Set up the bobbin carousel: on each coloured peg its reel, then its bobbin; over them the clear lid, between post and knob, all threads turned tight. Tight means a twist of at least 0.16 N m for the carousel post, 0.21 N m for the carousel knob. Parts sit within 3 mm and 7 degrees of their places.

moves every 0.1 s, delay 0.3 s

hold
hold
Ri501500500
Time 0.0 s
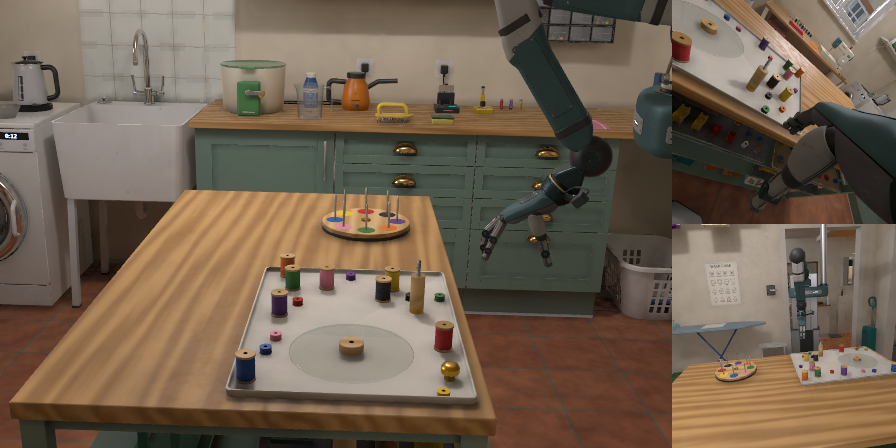C518 R590629604500600499405500532096t515488623i524605624m506606625e577499612

Ri502500500m501500500
Rm502500500
Rm502500500
hold
Ri501500500
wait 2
B500500498
B500500493
B500500485
B500500478
B500500471
B500500464
B500500457
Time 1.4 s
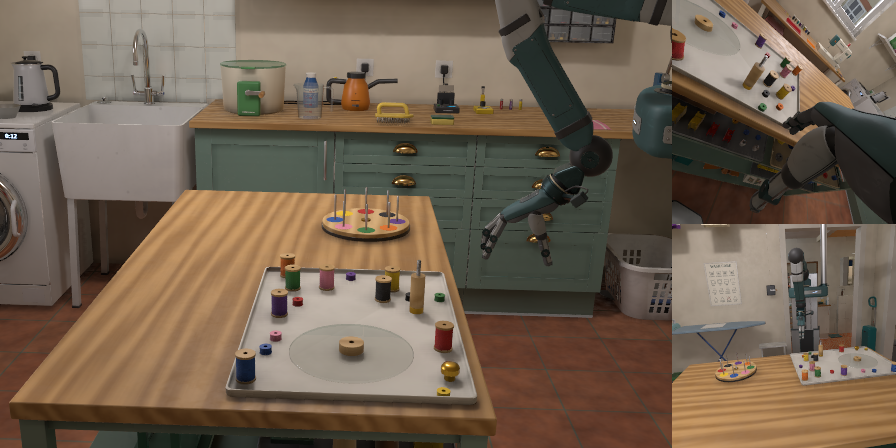C518 R590629607500600500406500535096t515488623i524605624m506606625e578499614

R500500501 B500500451
B500500445
B500500440
B500500435
B500500431
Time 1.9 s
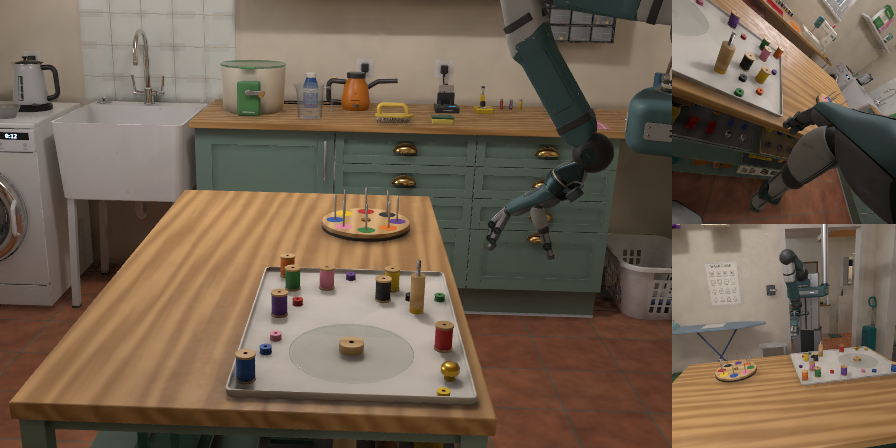C518 R595629619500600500413500549096t515488623i524605624m506606625e584499627

B500500427
B500500423
R501500500 B500500419
B500500417
B500500416
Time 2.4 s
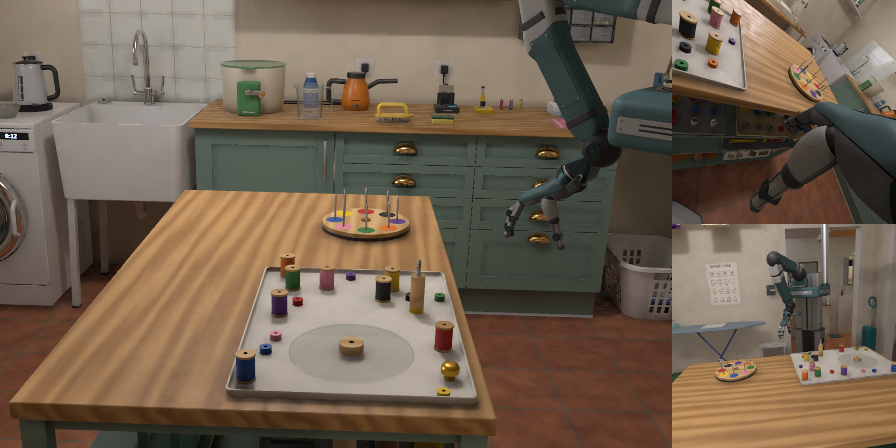C518 R607629636500600500428500569096t515488623i524605624m506606625e597499647

B500500415
B500500415
B500500415
B500500415
B500500416
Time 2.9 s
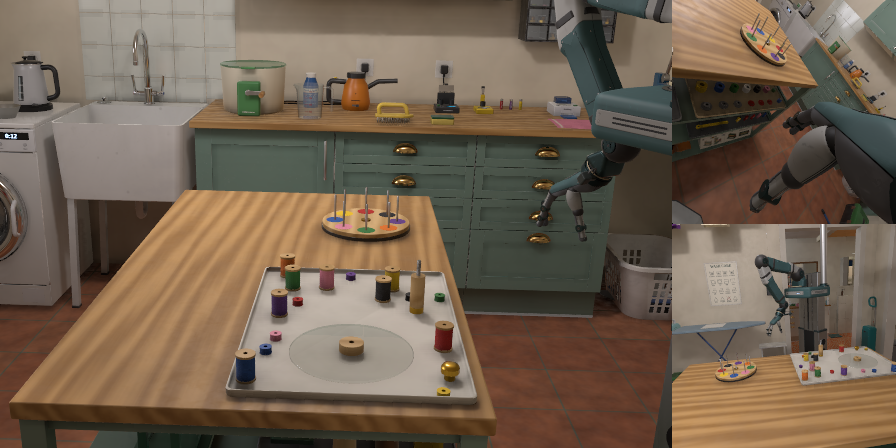C518 R627629653500600500452500588096t515488623i524605624m506606625e621499666

B500500419
B500500422
B500500425
B500500429
B500500433
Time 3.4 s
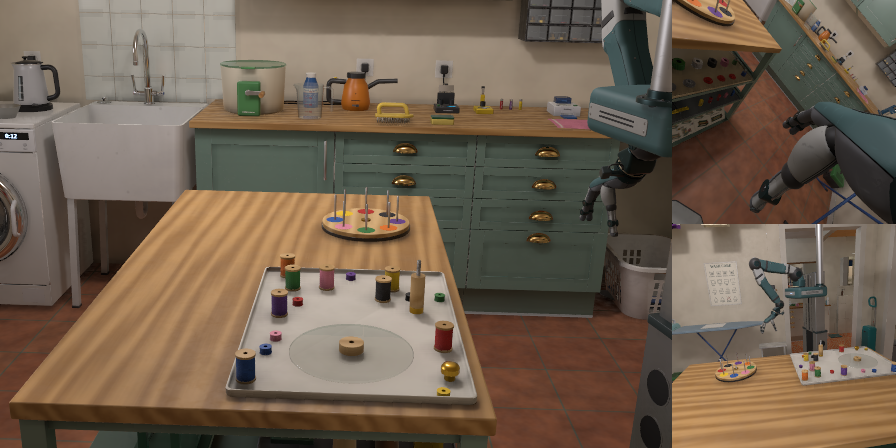C518 R651629663500600500482500598096t515488623i524605624m506606625e649499677

B500500438
B500500443
B500500450
B500500456
B500500462
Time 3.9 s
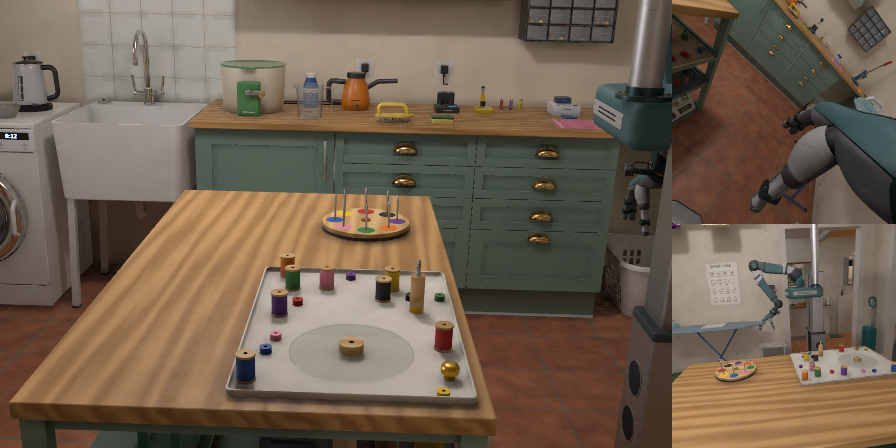C518 R672629665500600500507500600096t515488623i524605624m506606625e674499679

B500500469
R500500500 B500500476
B500500483
R499500500 B500500490
B500500498
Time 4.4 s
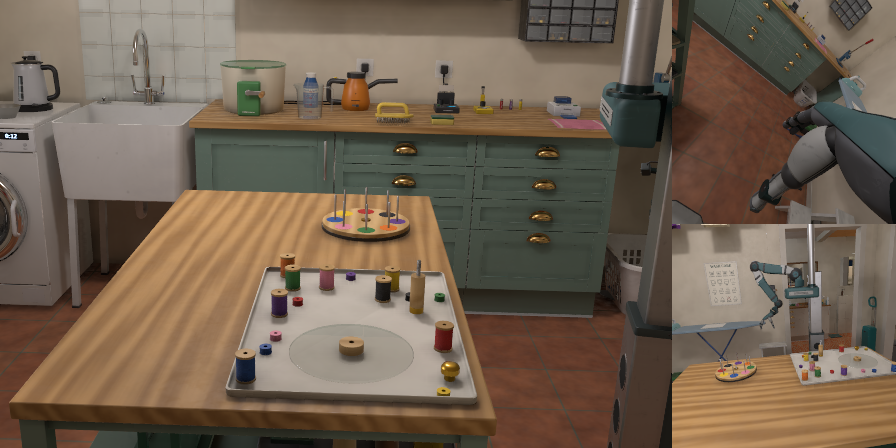C518 R684629664500600500521500598096t515488623i524605624m506606625e690499678

B501500505
B502500512
B503500518
B504500525
B506500531
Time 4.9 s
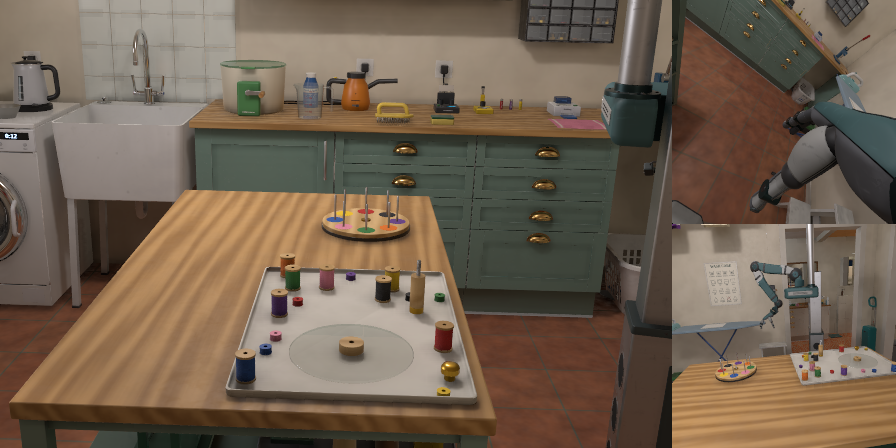C518 R685629664499600500523500597096t515488623i524605624m506606625e692499677

B507500537
B508500543
B509500548
R499500500 B510500553
B511501559
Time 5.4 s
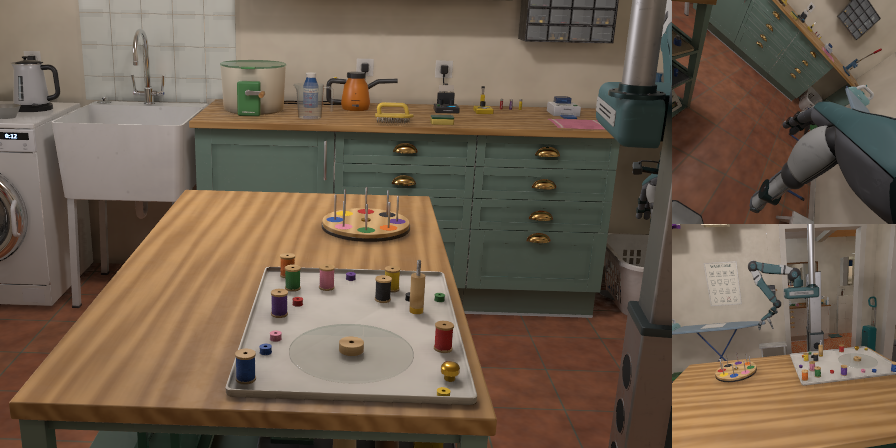C518 R677629668499600500512500599096t515488623i524605624m506606625e683499681

B512501564
B512501567
B513501571
B514501575
B515501578
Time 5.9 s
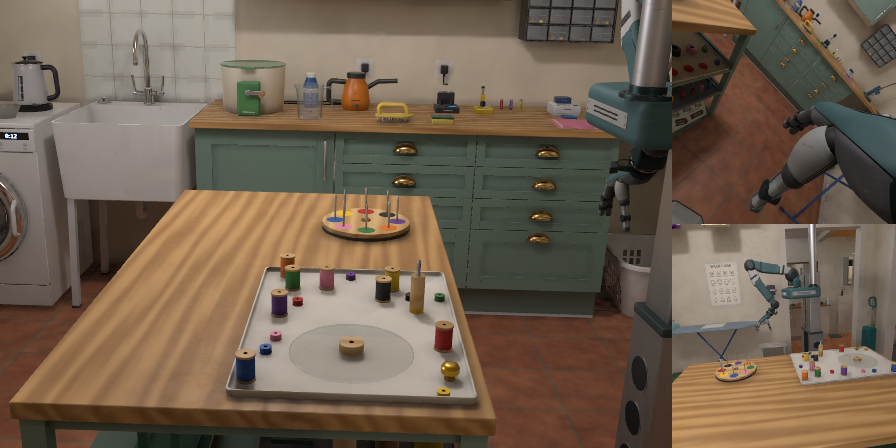C518 R658629673499600500490500600096t515488623i524605624m506606625e663499687

B515501580
B515501583
B515501585
B516501586
B516501586
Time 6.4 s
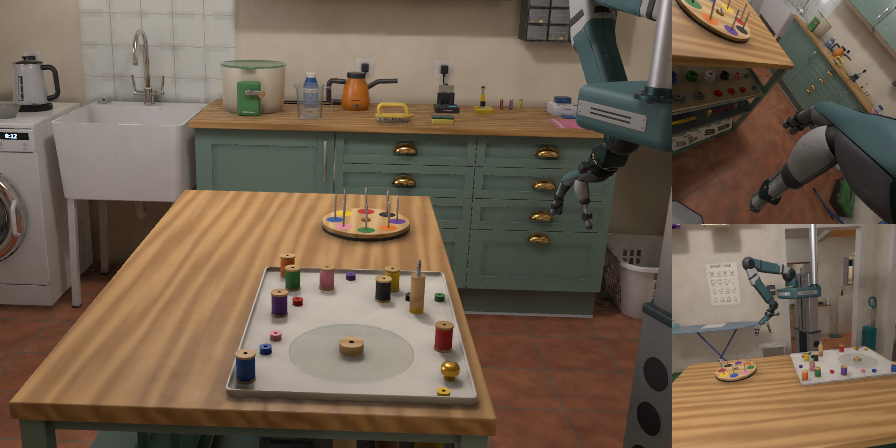C518 R634629674499600500463500593096t515488623i524605624m506606625e635499689

B516501586
B516502586
B516502586
B515502583
B515501581
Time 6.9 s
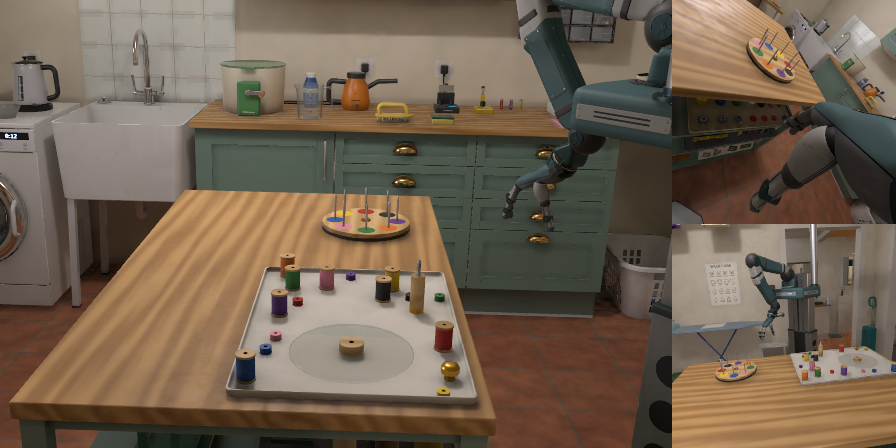C518 R607629666500600499435500576096t515488623i524605624m506606625e604499681

B515501579
B514501577
B514501573
B513501570
B512501565
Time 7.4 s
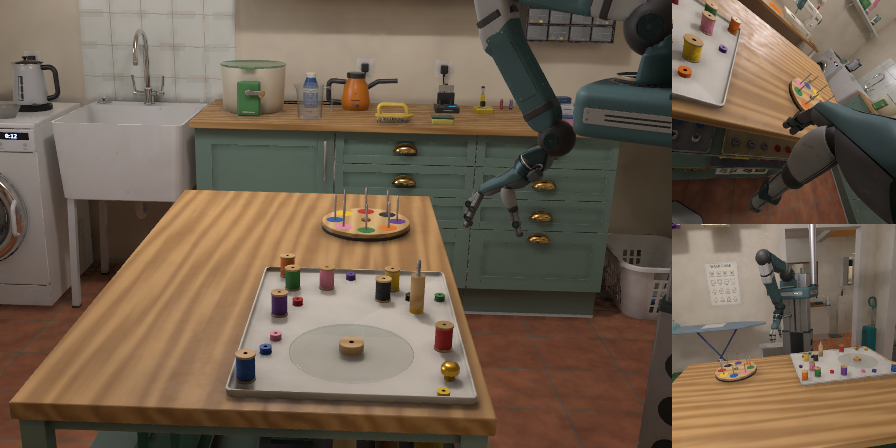C518 R585629651500600499415500553096t515488623i524605624m506606625e577499664

B511501561
B510501556
B509501551
B509501545
B508501539
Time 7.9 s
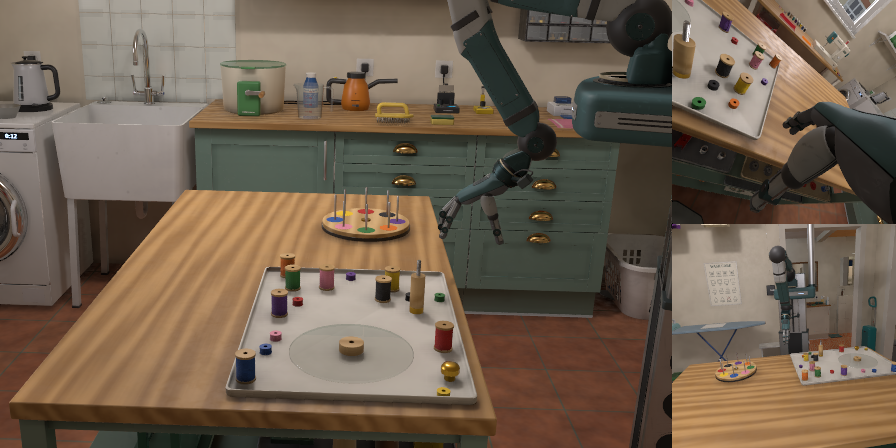C518 R572629635500600499405500530096t515488623i524605624m506606625e560499644

B506501533
B505501527
B504501521
R500499501 B502501515
B501501509
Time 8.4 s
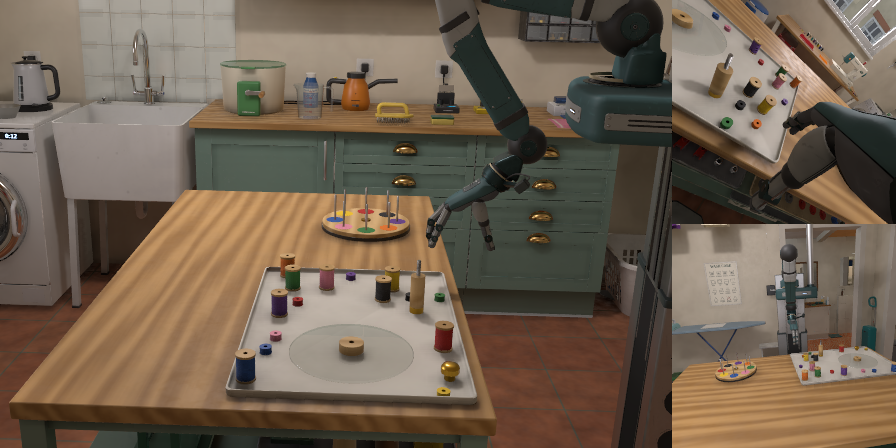C518 R565629623500600499401500516096t515488623i524605624m506606625e552499630

hold
hold
hold
R482500502t500510501i500486501m500489500 B500500500
R464499504t500511501i500485501m500488500
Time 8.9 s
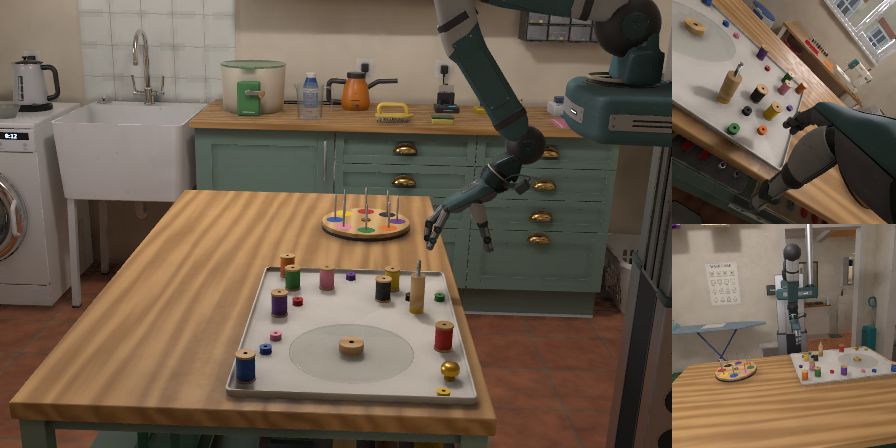C518 R564629620500600499401500512096t515488623i524605624m506606625e551499626

R452498505t500513501i500487500m500488500
R447498506t500512500i500489500m500488500
R444499506t500512500i500488500m500488500
R443499506t500512500i500488500m500488500
R444498506t500512500i500495500m500488500
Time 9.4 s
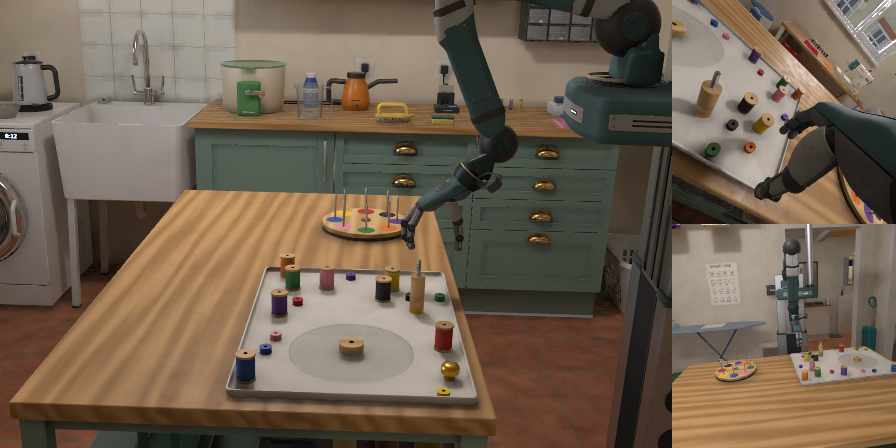C518 R549629622500600500401500512076t515500624i524590625m506594625e552492626

R444498506t500504500i500496500m500495500
R444498506t500503500m500495500
R444498506t500503500
R444499506t500507499i500496499m500495499
R444500506t500502500i500499500m500499500
